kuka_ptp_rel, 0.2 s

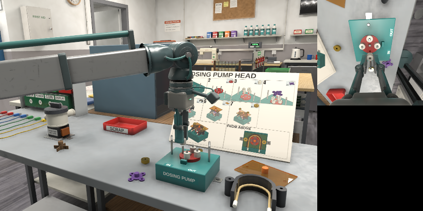R joints -53 95 161 165 0 -95 50, 519 628 992, 0 0 -100, 6 -100 0, 16. Torso joints 662. Base. Camera 838 27 1241, -54 81 -23, 84 54 -3

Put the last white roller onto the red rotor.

GRIP(0.2)
